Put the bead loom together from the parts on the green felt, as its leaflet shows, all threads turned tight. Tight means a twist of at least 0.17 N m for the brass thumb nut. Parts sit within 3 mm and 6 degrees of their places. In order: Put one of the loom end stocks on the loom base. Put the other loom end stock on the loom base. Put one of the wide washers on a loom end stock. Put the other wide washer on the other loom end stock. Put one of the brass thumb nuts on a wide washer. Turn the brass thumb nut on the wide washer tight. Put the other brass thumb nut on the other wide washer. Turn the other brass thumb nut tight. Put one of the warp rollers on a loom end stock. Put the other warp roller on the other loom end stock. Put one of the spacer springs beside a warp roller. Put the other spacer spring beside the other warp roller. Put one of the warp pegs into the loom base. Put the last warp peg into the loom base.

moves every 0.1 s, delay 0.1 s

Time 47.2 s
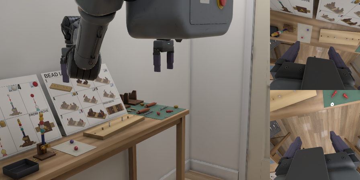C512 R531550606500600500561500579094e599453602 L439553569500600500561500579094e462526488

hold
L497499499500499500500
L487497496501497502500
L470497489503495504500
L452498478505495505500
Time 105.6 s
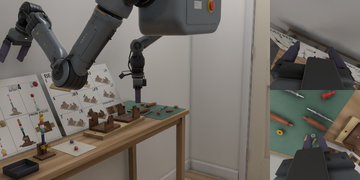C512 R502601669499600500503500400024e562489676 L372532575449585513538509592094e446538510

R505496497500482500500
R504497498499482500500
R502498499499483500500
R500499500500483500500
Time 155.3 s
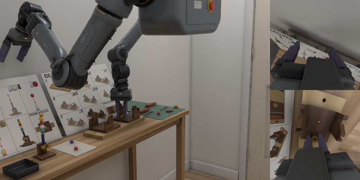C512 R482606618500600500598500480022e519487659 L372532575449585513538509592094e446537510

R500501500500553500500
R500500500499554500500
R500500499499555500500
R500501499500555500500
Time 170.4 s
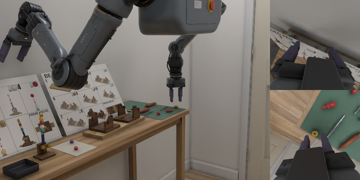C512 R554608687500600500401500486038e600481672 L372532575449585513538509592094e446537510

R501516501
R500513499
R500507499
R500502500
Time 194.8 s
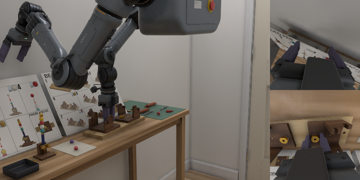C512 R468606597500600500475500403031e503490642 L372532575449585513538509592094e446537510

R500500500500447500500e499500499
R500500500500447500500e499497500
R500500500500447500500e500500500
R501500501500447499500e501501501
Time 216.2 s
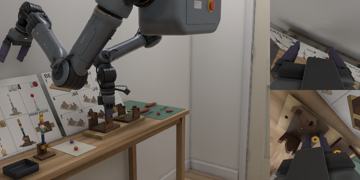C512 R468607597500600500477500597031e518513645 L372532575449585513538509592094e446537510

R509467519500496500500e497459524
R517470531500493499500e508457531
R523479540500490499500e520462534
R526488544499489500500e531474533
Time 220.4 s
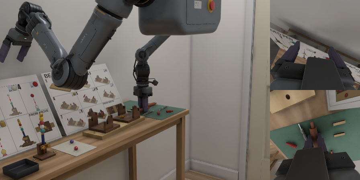C512 R508611666500600501426499568018e561491675 L372532574449585513538509592094e446537510

R495480488500515500500
R493485485500517500500
R493489485499517500500e494498500
R493492485499517500500
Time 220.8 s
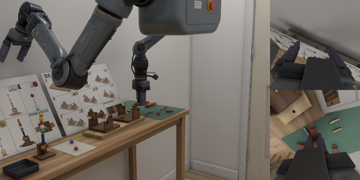C512 R505602660500600500446499584018e562488676 L372532574449585513538509592094e446538510

R493492486500517500500
R493492485500517500500
R493492485500517500500
R494492485500518499500
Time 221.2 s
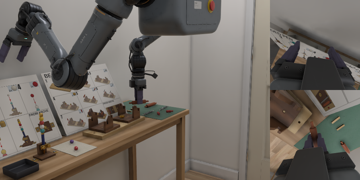C512 R502599654499600500467499594018e560488676 L372532575449585513538509592094e446538510

R493492486499518500500
R493493486499517500500
R493492486500517500500
R493492485500517500500
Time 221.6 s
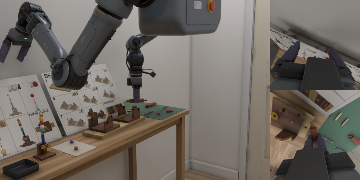C512 R499596648500600500494500600018e558489675 L372532575449585513538509592094e446538510

R493492485500517500500e490500498
R493492486500517500500e489499498
R493492486500517500500
R493493485500517500500
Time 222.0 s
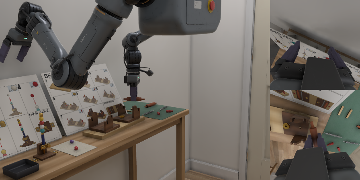C512 R496591641500600500523500597018e553490674 L372532575449585513538509592094e446538510

R493494485500517500500
R493496486500518500500
R494499486500517499500
R495506489500513500500
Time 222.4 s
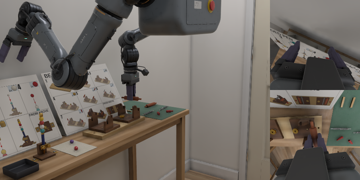C512 R493590635500600500545500589018e549491673 L372532575449585513538509592094e446538510

R496512492500508500500
R499509497500504500500
hold
R500500500
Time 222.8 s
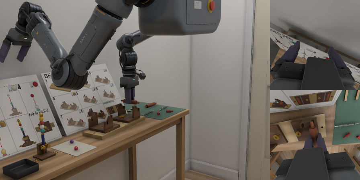C512 R492593633500600500555500584018e546495671 L372532574449585513538509592094e446538510

hold
hold
hold
R499506501
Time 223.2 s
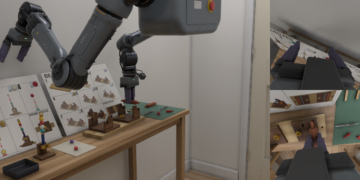C512 R492593633500600500555500584018e546495671 L372532575449585513538509592094e446538510

R499512501499501500500
R499513500
R500511500500500500500
R500510500
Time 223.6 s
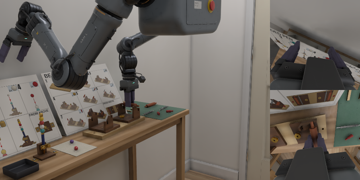C512 R491598633500600499555500583018e546498670 L372532575449585513538509592094e446538510

R500509501e498501499
R500509501
R500508500
R500505500
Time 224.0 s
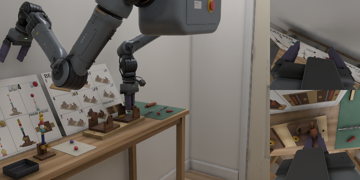C512 R491602633500600500555500583018e546498670 L372532575449585513538509592094e446538510

hold
hold
R500500500500500500510
hold
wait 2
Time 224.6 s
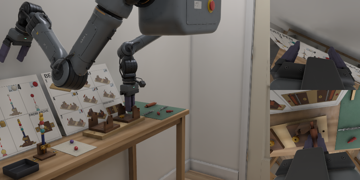C512 R491603633500600500555500583018e546499669 L372532574449585513538509592094e446538510

hold
hold
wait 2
R501488502500498500500
R503478507500496500506
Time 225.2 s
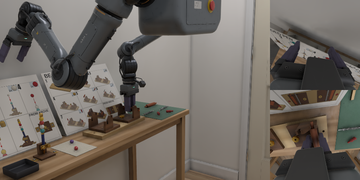C512 R492602633500600500555500584028e546499669 L372532574449585513538509592094e446538510

R506480517500491500500
R510488524500485500500
R513495528500482500500
R513500529500482500500
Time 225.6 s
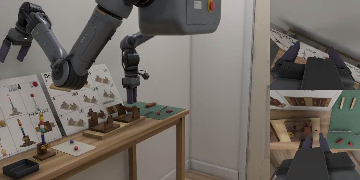C512 R495595641500600500540500592034e551493673 L372532575449585513538509592094e446538510

R512501529500482500500e514489505
R511501529500482500500
R511501529500482500500
R513502528500482500500
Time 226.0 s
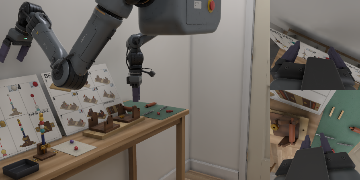C512 R500595654500600500513500599034e559489675 L372532575449585513538509592094e446537510

R512501528500482500500
R512501529500482500500
R511501529500482500500
R512501529501482500500
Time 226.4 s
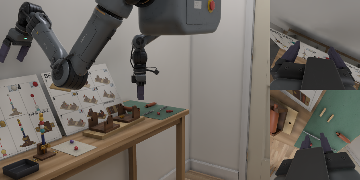C512 R506596666500600499485501599034e566486677 L372532575449585513538509592094e446537510

R512501528501482500500
R512502528500482500500e509493501
R512502529500482500500e507493501
R512501529500482500500e506494501
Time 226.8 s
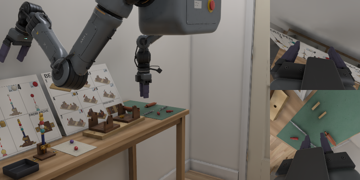C512 R511596679500600500458500591034e570484677 L372532574449585513538509592094e446537510

R512501528500482500500e504495501
R512502529500482500500
R511504529500482500500
R512508527500483500500
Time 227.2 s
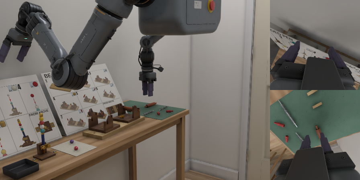C512 R516597692500600499435501576034e572481677 L372532575449585513538509592094e446537510

R508514520501488500500
R505518512501492500500
R502512505
hold
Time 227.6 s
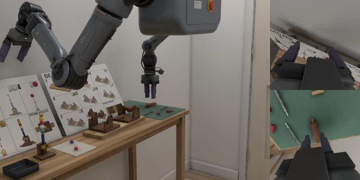C512 R519603699500600500423500564034e570484677 L372532574449585513538509592094e446537510

hold
hold
R500508499
R500516499
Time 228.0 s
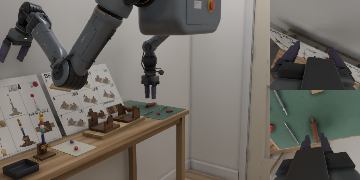C512 R520605700500600500423500564034e570485677 L372532575449585513538509592094e446537510

R499519499
R499518499500500501500
R500516500
R501513500
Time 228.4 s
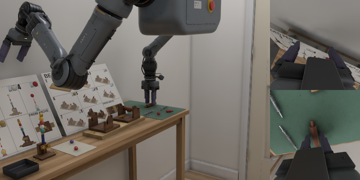C512 R520612699500600500423500564034e567488676 L372532575449585513538509592094e446537510

R500507500
hold
hold
R499500500500500500466
hold
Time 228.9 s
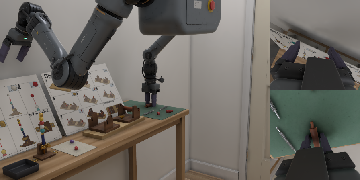C512 R520615699499600500423499564034e566491675 L372532575449585513538509592094e446537510

hold
hold
hold
hold
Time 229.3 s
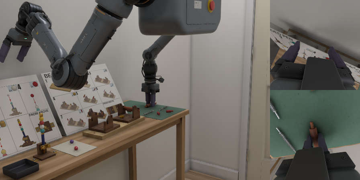C512 R519615699499600500423500564019e566491675 L372532575449585513538509592094e446537510

hold
hold
R499487499500499500500
R498473496500498500500e509481505
R494464489500495500500
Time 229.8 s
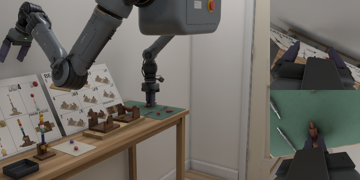C512 R519613699499600500423499563018e567490676 L372532574449585513538509592094e446537510

R490462479499491500500
R486463471499489499500
R484465468500487499500
R481468465500485500500
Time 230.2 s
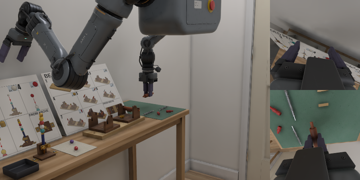C512 R515596691499600500416499554018e572480678 L372532575449585513538509592094e446537510

R480472462500484500500
R479478460500484499500e484488501
R478483458499483499500
R478489457499482500500
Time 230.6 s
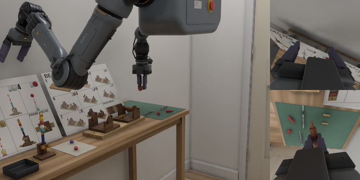C512 R506584674500600501405499532018e568474678 L372532575449585513538509592094e446538510

R478495457500482500500
R478499457500483500500
R477500457500483500500e465500494
R478500457499482500500e461499491
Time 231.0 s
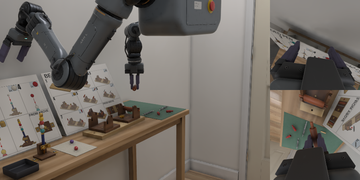C512 R496581655500600500400500506018e556474677 L372532574449585513538509592094e446538510

R478500457499482500500
R478500457500483500500
R478500457500483500500
R478500457500482500500
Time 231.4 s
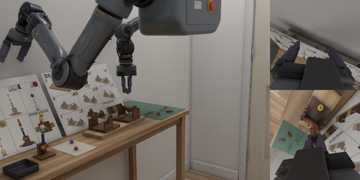C512 R486581636500600500402500479018e539475673 L372532575449585513538509592094e446538510

R478500458500482500500
R478500458500483500500
R478501457500483500500e462502473
R477502457500482500500e463502470
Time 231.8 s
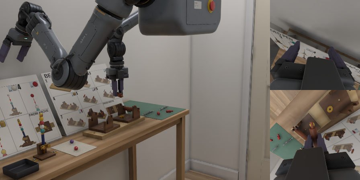C512 R477581617500600500412500453018e522477663 L372532575449585513538509592094e446538510

R478504457500482501500e465502468
R478506457500483501500
R478508458500483500500
R479512460499483500500
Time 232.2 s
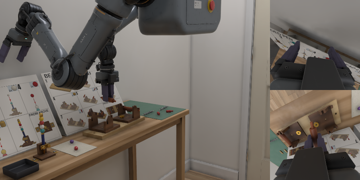C512 R467583598500600500428500431018e506478649 L372532574449585513538509592094e446537510

R482517464500485500500
R489521477500491500500
R494521489500496501500
R498513497
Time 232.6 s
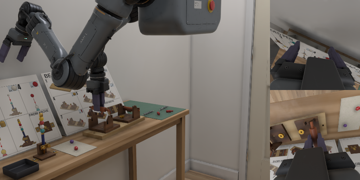C512 R459591583500600500444500417018e496485633 L372532574449585513538509592094e446537510

hold
R500500500500500500500
R500500501
R500501501
R501506500
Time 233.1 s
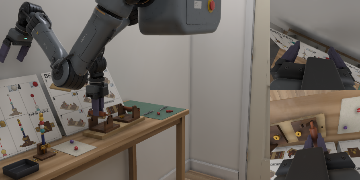C512 R458593582500600500445500417018e496486633 L372532575449585513538509592094e446537510

R501512499
R501513499
R500510500
R500509500
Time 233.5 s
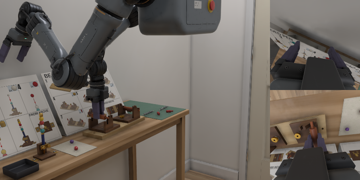C512 R459597582500600500445500417018e496488632 L372532574449585513538509592094e446537510

R500510500
R500509500
R500508500
R500505500
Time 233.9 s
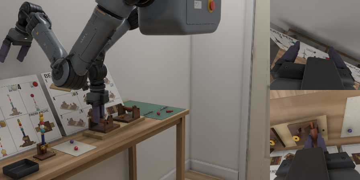C512 R459601582500600500445500417018e496491631 L372532574449585513538509592094e446537510

hold
hold
R500500500500500500510
hold
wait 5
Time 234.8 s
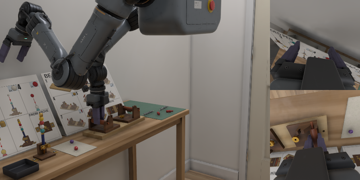C512 R459603582500600500445500417018e496492630 L372532575449585513538509592094e446537510

hold
hold
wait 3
R501487502500501500500
R503475505500503500496
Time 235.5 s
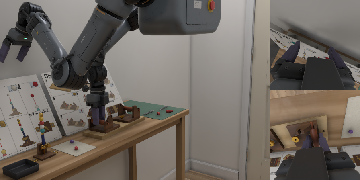C512 R459602582500600500445500417028e496492630 L372532574449585513538509592094e446537510

R509470514500508500500e507479522
R516473523500513500500
R520480528500516500500
R521489529500517499500
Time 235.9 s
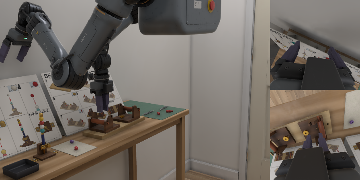C512 R464590590499600500433500426024e500484640 L372532575449585513538509592094e446537510

R521494529500517499500
R521497529500517500500
R521498530500518500500
R521499530500518499500
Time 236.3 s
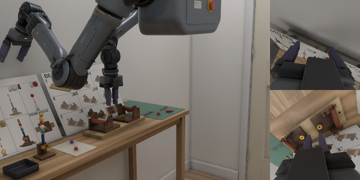C512 R473587603499600500416500446024e510482653 L372532575449585513538509592094e446537510

R520499530500517499500e527496523
R520500530500517500500e529497522
R521500530500518500500e530496521
R522500529500518500500
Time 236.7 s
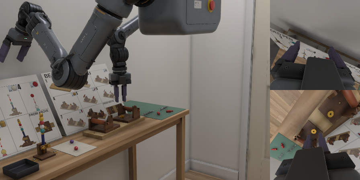C512 R482587616500600500404500471024e523482663 L372532575449585513538509592094e446537510

R521500530500517500500
R520500530500517500500
R520500530500518500500
R521501529500518500500
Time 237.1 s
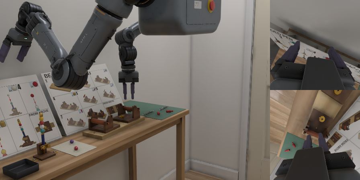C512 R492587629500600500400500498024e537481671 L372532575449585513538509592094e446538510

R521502529500517499500
R520503529500517499500
R520505530500517500500e531497507
R521508530500518500500e530499505
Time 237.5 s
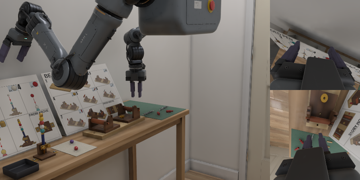C512 R501588642500600500403500525024e552480676 L372532574449585513538509592094e446538510

R521512530500518500500e528502503
R521516529500517500500
R520522528500516500500
R517526525500515500500
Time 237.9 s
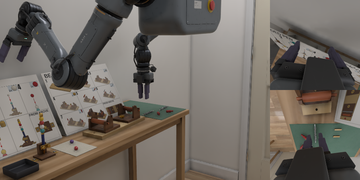C512 R510594655500600500413500549024e565481677 L372532575449585513538509592094e446537510

R511527516501510500500
R505523508501504500500
R501513502
R500504501
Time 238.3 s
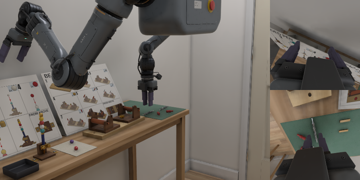C512 R514604661500600500420500560024e568486677 L372532574449585513538509592094e446537510

hold
hold
R500510499
R500520499500500501500
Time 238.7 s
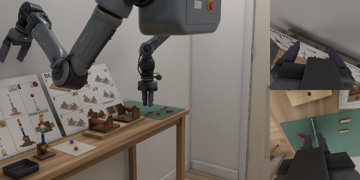C512 R514605662500600500420500560024e568486677 L372532575449585513538509592094e446537510

R500523499
R501520500e492507498
R501511500e495503499
R499503500500500500500
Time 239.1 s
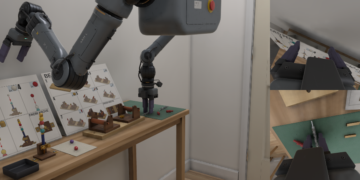C512 R515615661500600500420500560024e565491675 L372532574449585513538509592094e446537510

hold
R500500500500500500476
hold
hold
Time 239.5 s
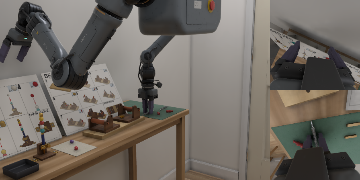C512 R515615661500600500420500560024e565491675 L372532574449585513538509592094e446537510

hold
hold
hold
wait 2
R498487498500502500500
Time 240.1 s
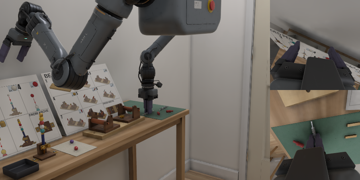C512 R515615661500600500420500560008e565491675 L372532575449585513538509592094e446537510

R496474496500506500500
R493473492500511500500
R491480487499515500500
R489485485499518500500
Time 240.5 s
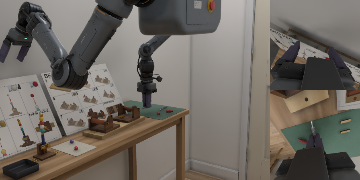C512 R512605659499600500428499569008e567488676 L372532575449585513538509592094e446537510

R488489485500519499500
R489491485500518499500
R489491485500518500500e489500499
R489491485500518500500e488499499
